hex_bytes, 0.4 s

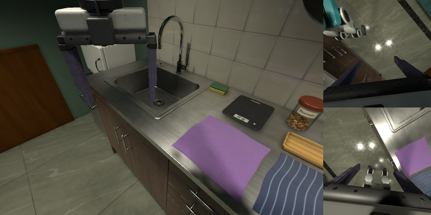R -91 184 274, 0 100 0, 100 0 9, 128. L -454 205 118, 0 100 0, -100 0 -9, 128. Base. Head -5 38. Camera 1364, 0 62 79, 100 0 0

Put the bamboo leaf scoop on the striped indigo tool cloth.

80080080080080080000080080080080080080000090B7EB58B800800
